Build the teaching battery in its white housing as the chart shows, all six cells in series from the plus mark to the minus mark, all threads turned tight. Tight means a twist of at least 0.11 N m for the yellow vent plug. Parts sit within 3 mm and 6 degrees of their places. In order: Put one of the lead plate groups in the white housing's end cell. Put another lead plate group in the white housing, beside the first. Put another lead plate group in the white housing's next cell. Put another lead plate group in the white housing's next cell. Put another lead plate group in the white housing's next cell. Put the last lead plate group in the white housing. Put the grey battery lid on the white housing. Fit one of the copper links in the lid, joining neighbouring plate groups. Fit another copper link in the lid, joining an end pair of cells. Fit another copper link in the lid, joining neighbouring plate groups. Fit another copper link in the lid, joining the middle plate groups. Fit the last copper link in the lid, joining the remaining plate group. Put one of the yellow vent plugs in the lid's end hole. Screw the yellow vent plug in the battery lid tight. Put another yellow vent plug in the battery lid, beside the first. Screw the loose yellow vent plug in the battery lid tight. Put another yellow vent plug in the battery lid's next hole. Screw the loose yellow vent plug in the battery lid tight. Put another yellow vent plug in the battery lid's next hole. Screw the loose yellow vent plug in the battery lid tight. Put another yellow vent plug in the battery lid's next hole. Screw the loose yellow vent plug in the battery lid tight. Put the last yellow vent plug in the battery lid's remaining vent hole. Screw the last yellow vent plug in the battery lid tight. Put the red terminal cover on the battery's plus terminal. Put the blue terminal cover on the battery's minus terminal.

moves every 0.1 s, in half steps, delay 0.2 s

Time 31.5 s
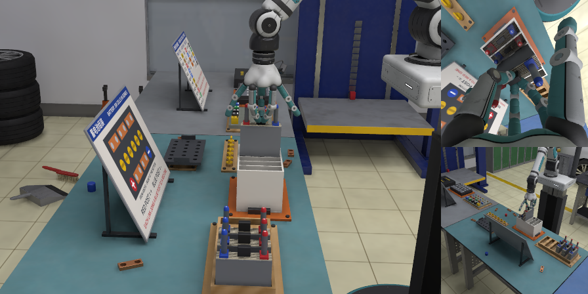C520 R530609616500600500496500400008t500488646i600467640m507510646r493510646l410471645e601476634

hold
hold
Rt500526481m492479485r508479486
R502494502
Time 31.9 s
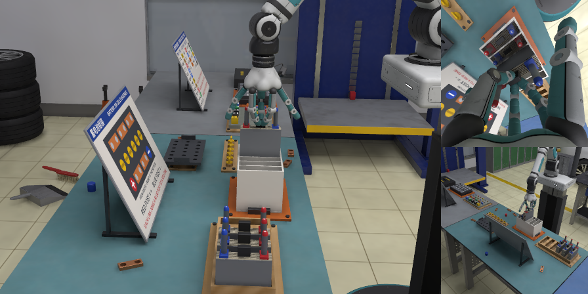C520 R530611616500600500496500400008t500488646i600467640m507510646r493510646l410471645e601476633

R502512502
R502532502
R502544502
R502548500
R504550500
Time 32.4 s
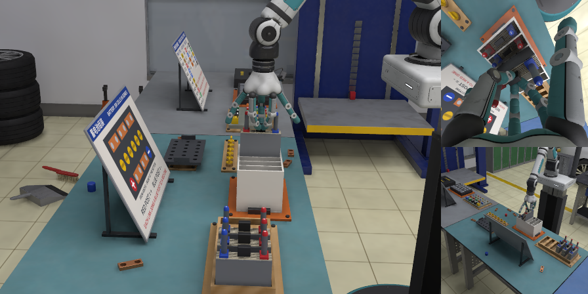C520 R530617616500600500496500400008t500488646i600467640m507510646r493510646l410471645e596480632

R504548502
R502540502m493478486r507479486
R502530502
R502514502
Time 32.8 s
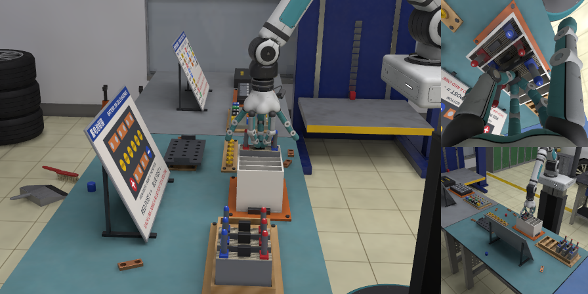C520 R530630616500600500496500400008t500488646i600467640m507510646r493510646l410471645e589486631

hold
hold
R502496502t500520487m493485490r505484490
Rt500507496m498494497r502494497
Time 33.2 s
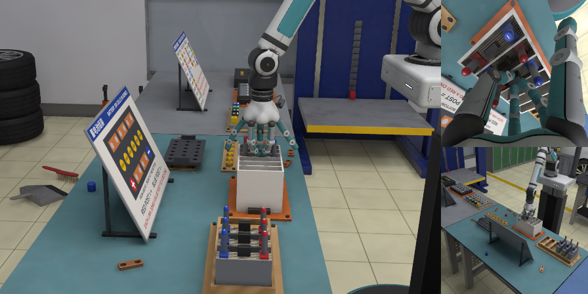C520 R530634616500600500496500400008t500488646i600467640m507510647r493510646l410471645e588488630

Rt500499500m500501500r500501500
Rm501501500
R502496502t500499500r499501500
R504494502t500497500i504499497m502502500r498502500l494498496
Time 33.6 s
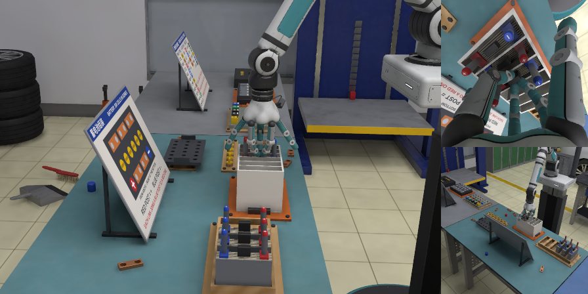C520 R530633616500600500496500400010t500487647i600467640m507510647r493511647l410471645e588488630

R504478502t500494500i506498495m504505500r496505500l487496492
R504460500t500491500i505499496m505508500r494507500l483494489
R506446494i510497492r495506500l485495490
R513442482m503504500l490497492
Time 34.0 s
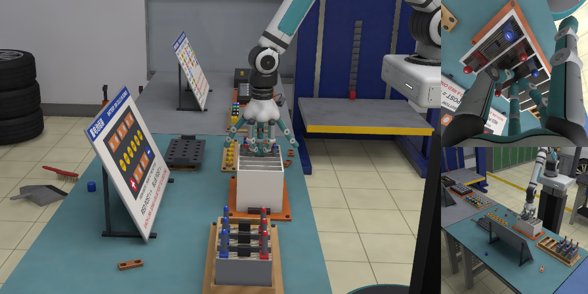C520 R530630616500600500496500400018t500483647i602467638m510513646r490514646l401468640e591485631

R526450455
R539462427l496499496
R545470412i504499497r500501500
R549472410i503499497
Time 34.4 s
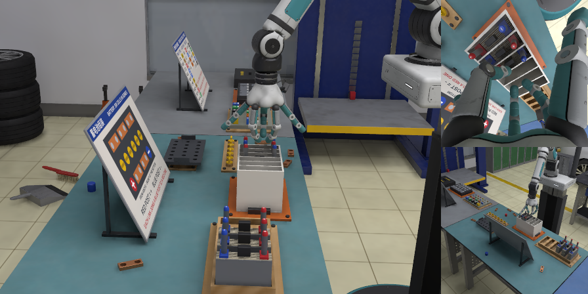C520 R534619608500600500496500400030t500477647i610464632m514518646r486518646l390465632e599479628

R547474416l496499496
R541476425
R530482443
R521488461
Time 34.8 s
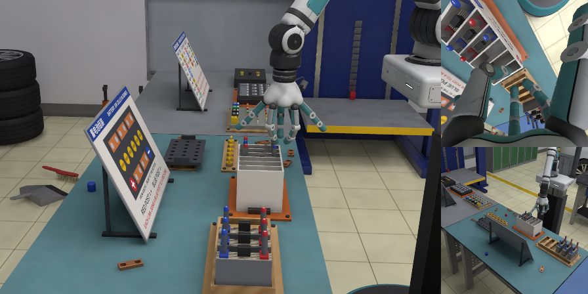C520 R543614589500600500496500400030t500477647i613464629m514519646r486519646l390465632e606476621

R513492480
hold
hold
R502498502500500500500
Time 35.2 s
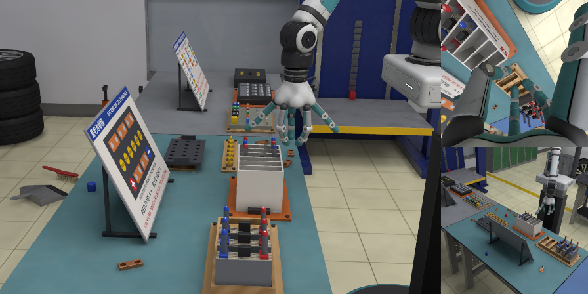C520 R547612581500600500496500400030t500477647i613463629m514519646r486519646l389464631e608476619

R502498502
hold
B503506500
B509515500
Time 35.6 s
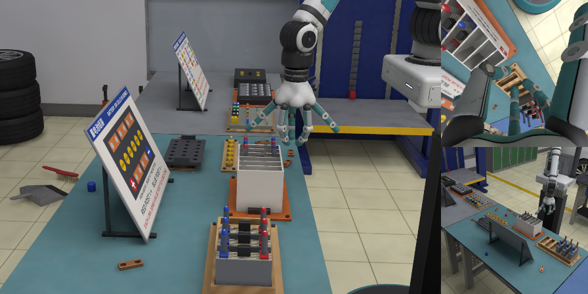C520 R547612581500600500496500400030t500477647i613463629m514519646r486519646l389464631e608476619

B515526500
B520535500
B525543499
B529549499
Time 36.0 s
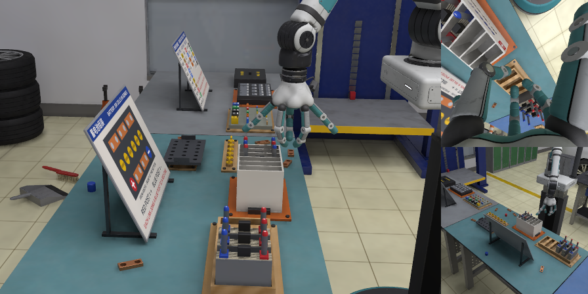C520 R543612574500600500496500400030t500477647i613463629m514519646r486519646l389464631e602476608

B531554500
B531555500
B531555499
B530552499
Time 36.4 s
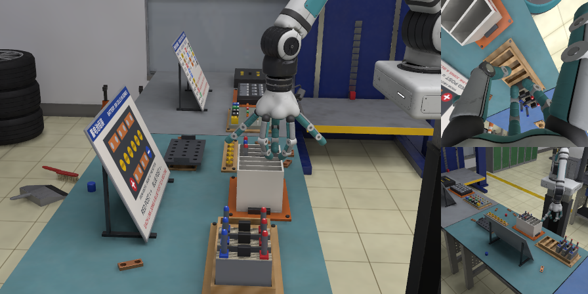C520 R531612551500600500496500400030t500477647i613463629m514519646r486519646l389464631e590476585

B527547500
B523540500
B518533500
B513523500
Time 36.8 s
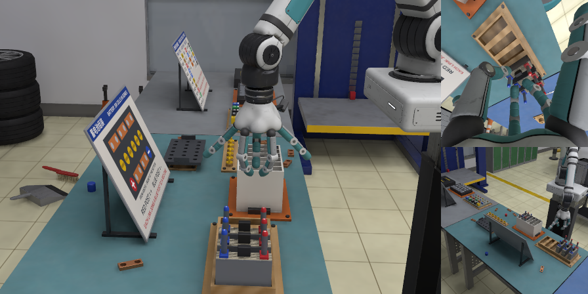C520 R519612528500600500496500400030t500477647i613463629m514519646r486519646l389464631e579476564

B507512500
hold
hold
hold
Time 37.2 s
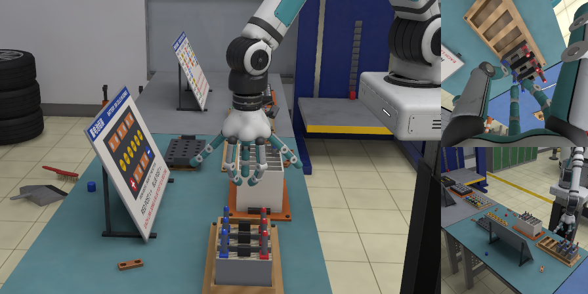C520 R515612519500600500496500400030t500477647i613463629m514519646r486519646l389464631e576475557

hold
hold
hold
hold
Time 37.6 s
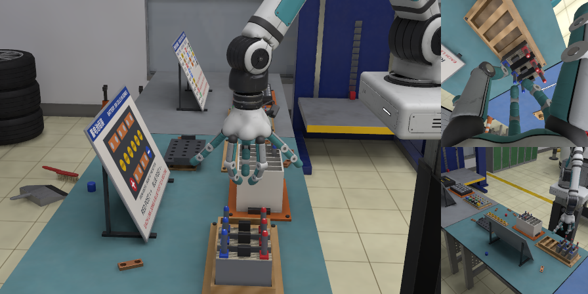C520 R515612520500600500496500400030t500477647i613463629m514519646r486519646l389464631e576476557

hold
R502502502
R502516502e498520498
R502532502e500536498
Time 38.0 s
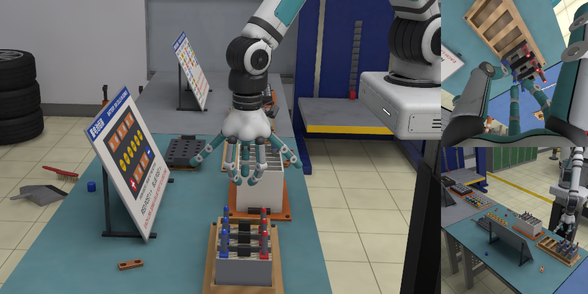C520 R515612520500600500496500400030t500477647i613463629m514519646r486519646l389464631e576476557

R502542502e500544498
R502538502e500542500
R502528502e502534500
hold
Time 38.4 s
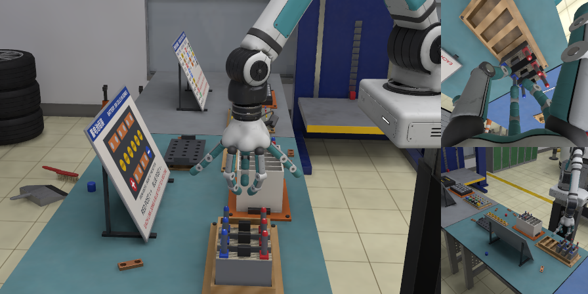C520 R515620520500600500496500400030t500477647i613463629m514519646r486519646l389464631e576484557

R502500502
hold
hold
hold
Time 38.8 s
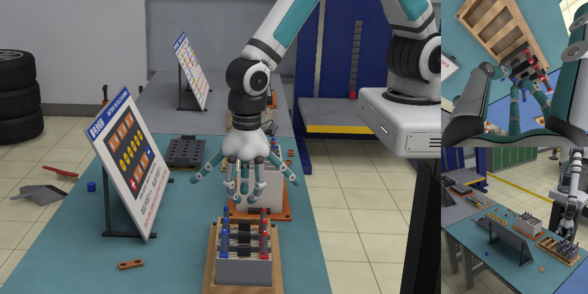C520 R515622520500600500496500400030t500477647i613463629m514519646r486519646l389464631e576486557

R502520500
R504540498
R504546498
R504536500
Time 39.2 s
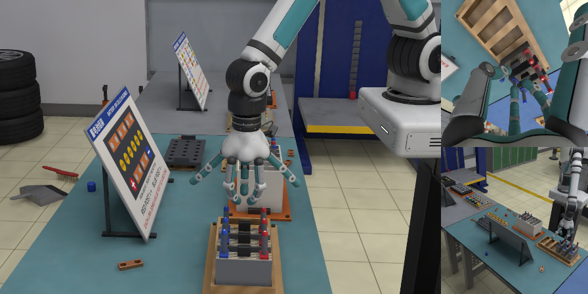C520 R515626520500600500496500400030t500477647i613463629m514519646r486519646l389464631e573488555

R504520502
hold
hold
hold
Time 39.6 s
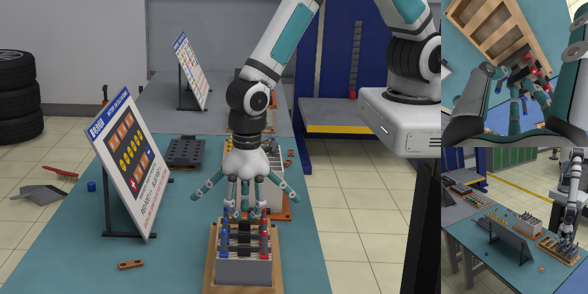C520 R516632519500600500496500400030t500477647i613463629m514519646r486519646l389464631e571491554

R502512504t500504500m498498500r502498500l498499498
R504526506t500505500m497496500r502496500
R504528506t500505500r502496500
R502522504t500505500m497496500r503496500
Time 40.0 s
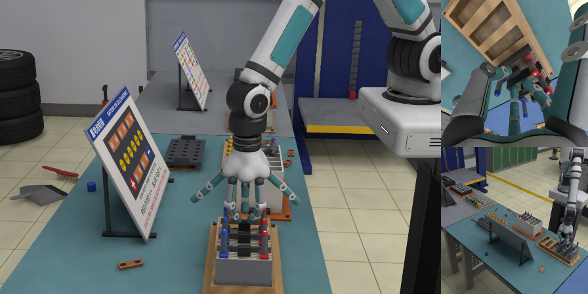C520 R516635520500600500496500400026t500480647i613463629m512517647r488517646l389464631e569492553

R502512502t500505500m497496500r503496500
Rt500505500m497496500r503496500
Rt500505500m497496500r503496500
Rt500505500m500500499r501499500
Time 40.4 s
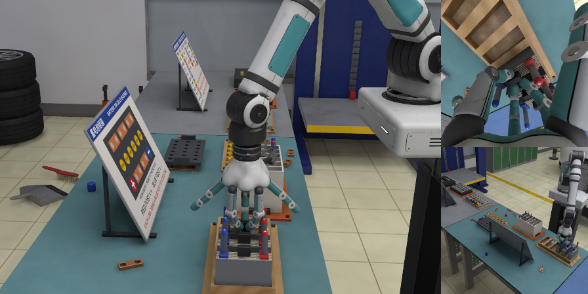C520 R516639520500600500496500400015t500486647i613463629m509513647r490513647l388464630e568494552

Rt500505497i499500501m497495497r503496497l499500499
Rt500515489i495501504m492488491r508488491l502500501
Rt500523482i494502505m487481485r513481485l505501504
Rt500524482i494502505m487480485r513481485l506502505
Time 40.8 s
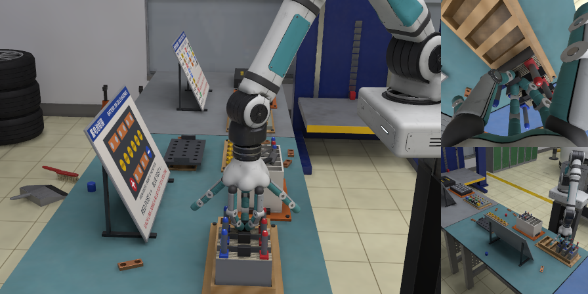C520 R516639520500600500496500400011t500489646i612464630m508512646r492512646l390464632e568494552

Rt500523483i494502505m488481486l505502504
Ri494502505r511482486l503501502
Ri494502504l502500501
Ri494502504
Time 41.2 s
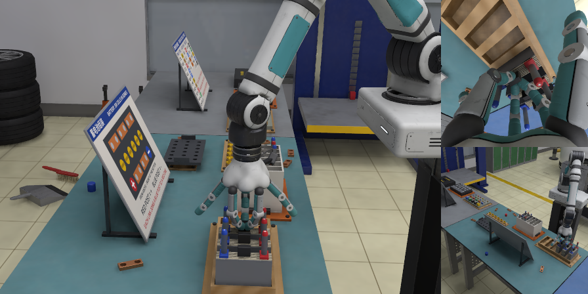C520 R516639520500600500496500400009t500489645i604466637m507511646r493511646l400468640e568494552

Ri494502504m489481486r510481486
R502490502i493502504l497499498
R502470502i494502504
R502444504
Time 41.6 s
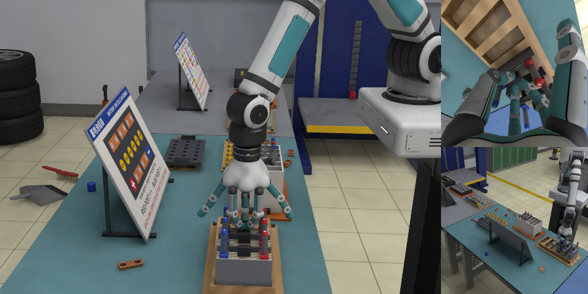C520 R516639520500600500496500400009t500489646i596469642m507511646r493511646l404468642e568494552

R504420514i496501502
R505408528i499501500
R510418558
R513434586i499501500m490481486
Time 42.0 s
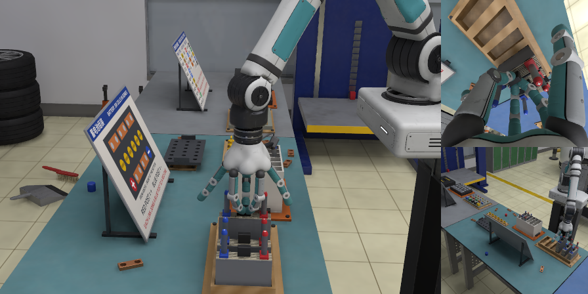C520 R516625523500600500496500400009t500489646i591470645m507511646r493511645l402468641e575486558

R515444599i497501501
R517446599
R517448599
R517452601
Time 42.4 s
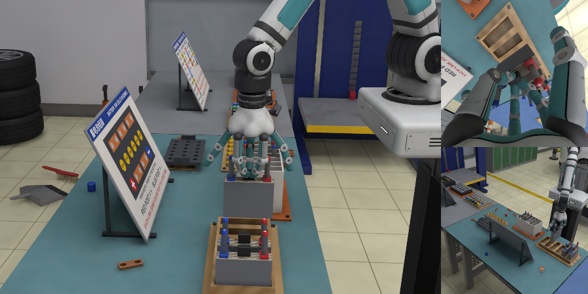C520 R519613542500600499496499400009t500489646i589471645m507511646r493511645l402468641e586478570

R517460605
R517466607m491480486r509481486
R517474609
R519482609
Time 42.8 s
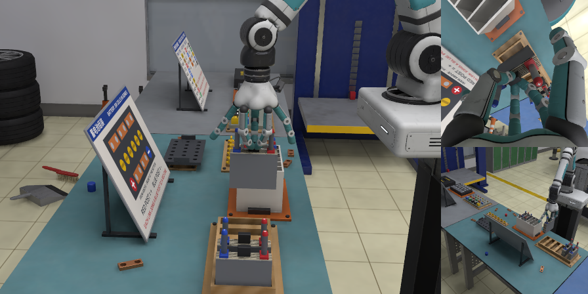C520 R523606565500600499496499400009t500489646i589471645m507511646r493511645l402468641e596473579

R519492609
R517498609
R517500609
R517500605
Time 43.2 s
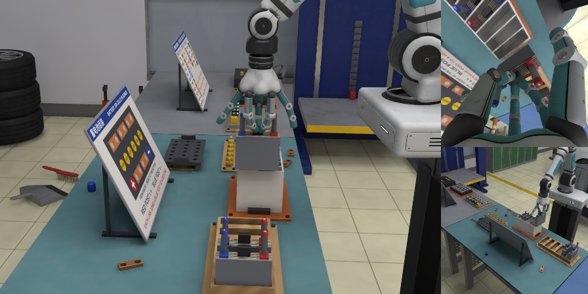C520 R526605588500600499496499400009t500489646i589471645m507511646r493511645l402468641e600472585

R513500584r508480486l498500499
R510500560
R505496532502498500500
hold
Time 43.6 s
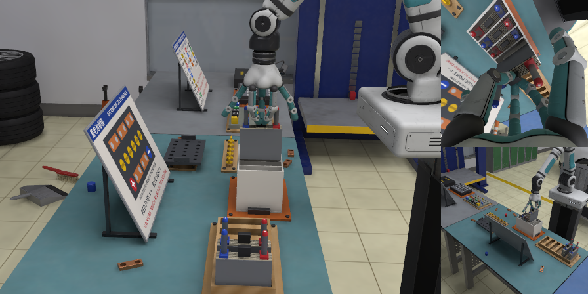C520 R529607606500600499495499400009t500489646i589471645m507511646r493511645l401468641e600472589

hold
hold
hold
Rm492479486
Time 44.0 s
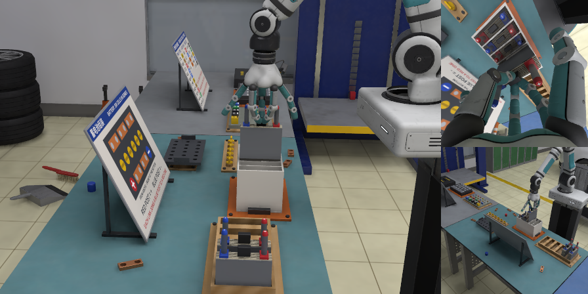C520 R529607607500600500496500400009t500489646i589471645m507511646r493511645l400468640e599472589

hold
R502494502
R502496502
R502496504t500524482r507480487
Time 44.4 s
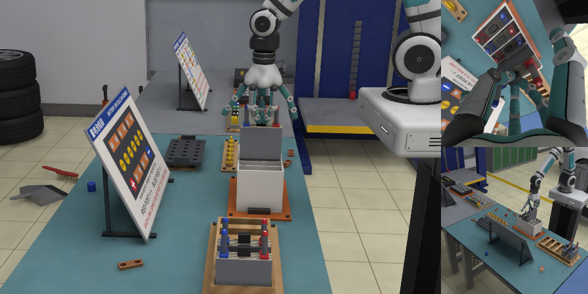C520 R529607607500600500496500400009t500489646i589471645m507511646r493511645l400468640e599473589

R502496502
R502496502
R502496500
R502498500
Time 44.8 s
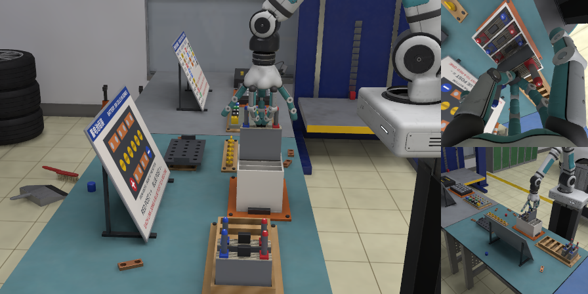C520 R529608608500600500496500400009t500489646i589471645m507511646r493511646l400468640e598473590

R502502500
R502506502
R502502502
R502496500
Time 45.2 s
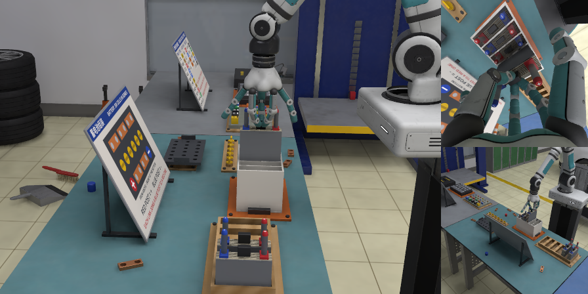C520 R529610608500600500496500400009t500489646i589471645m507511646r493511646l400468640e597473590

hold
Rm493479487r506480487
hold
R502492502
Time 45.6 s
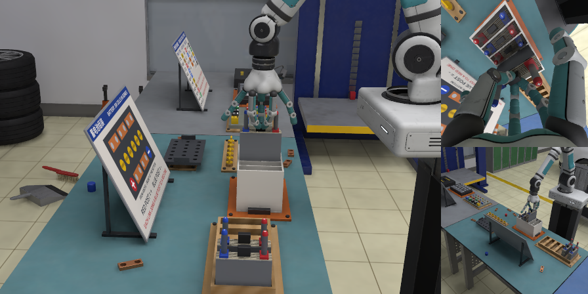C520 R529611608500600500496500400009t500489646i589471645m507511646r493511646l400468640e596473590

R502496502
R502514500
R502534500
R502546500
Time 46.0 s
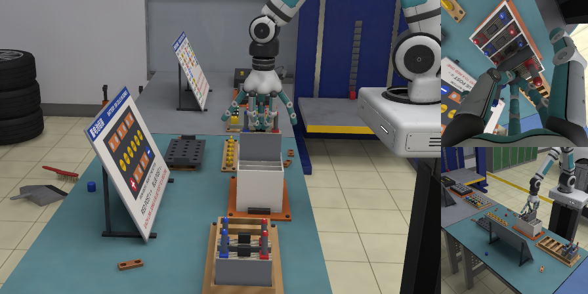C520 R529613608500600500496500400009t500489646i589471645m507510646r493510646l400468640e594474591

R504548502
R504548502
R504548500
R502542500
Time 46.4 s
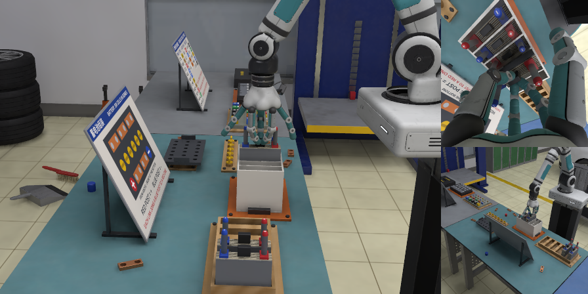C520 R529625608500600500496500400009t500489646i589471645m507510646r493510645l400468640e584478593

R502532500
R502514500
hold
hold
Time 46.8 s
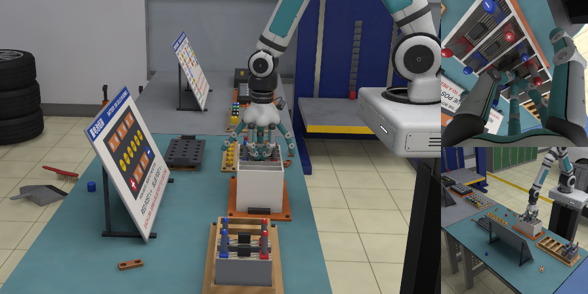C520 R529634608500600500496500400009t500488646i589471645m507510646r493510645l400468640e577482595

hold
Rt500525481m494479486r505480488
R502498502t500514492m496490494r503490495
Rt500500501m499500500r501500500
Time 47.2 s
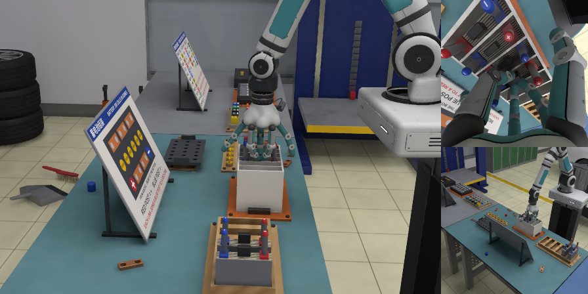C520 R529634608500600500496500400009t500488646i589471645m507510646r493510646l400468640e577482595

R502494500t500499500m500501500r500501500
Rm501500500
Rt500498499i502499499m501501499r499501499l499500499
Rt500494500i511496494m503504500r496504500l494498495
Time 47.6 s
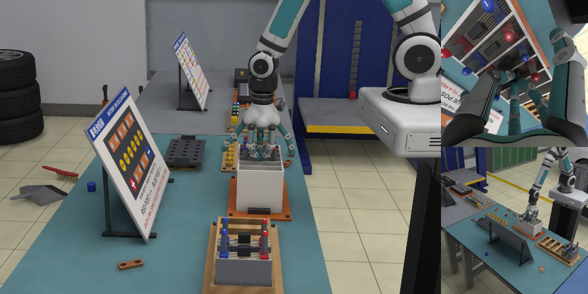C520 R529633608500600500496500400010t500488646i589471645m508511646r492511646l400468640e577482595

R504486500t500491501i513496492m505507501r494508501l493498495
R504464500t500492501i516495490m505507501l491497492
R502450490i514495490r497504501l492497493
R499448470l494498494
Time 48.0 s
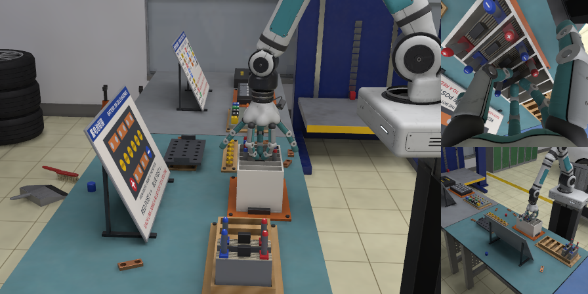C520 R529630608500600500496500400026t500479647i602467638m512517647r488517646l394466635e580480594

R492462438t500499500i505498495m501501500
R487488406l498499498
R486508387
R484512381
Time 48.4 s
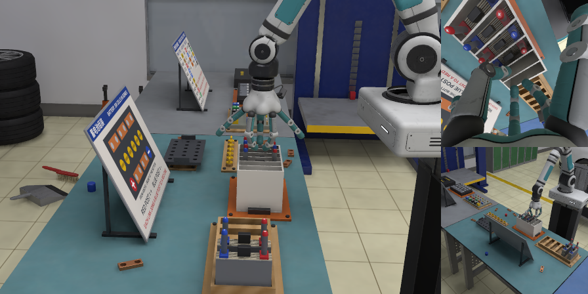C520 R528623595500600500496500400030t500477647i611464630m513519647r487518647l388464630e586477588

R484512381i501500499
R486512381
R486512381
R486512381
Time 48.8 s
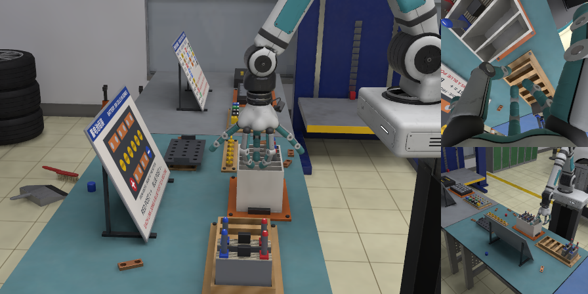C520 R524625569500600501496501400030t500477647i612464629m514519647r487518647l387463629e581479578

R484512383
R484512383
R486512383
R486512383
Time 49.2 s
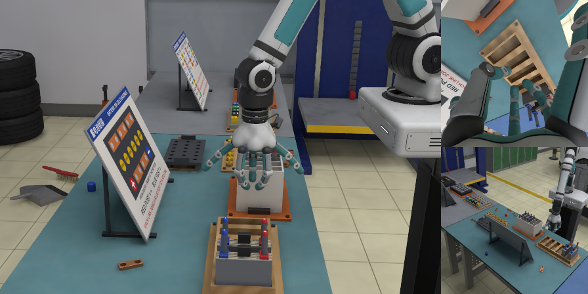C520 R520628542500600501496501400030t500477647i613464629m514519647r487518647l387463629e576484566

R486512385
R486510389
R487508408
R490506432
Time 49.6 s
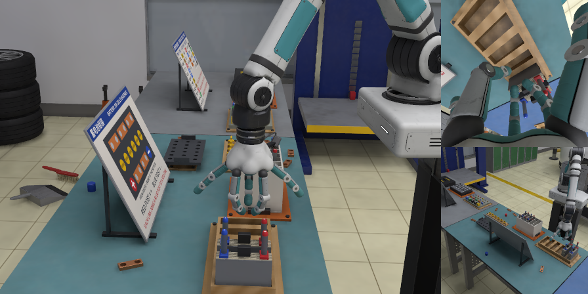C520 R517631517500600501496501400030t500477647i613464629m514519647r487518647l387463629e572491553

R495502460
R499498484
R502498498
hold
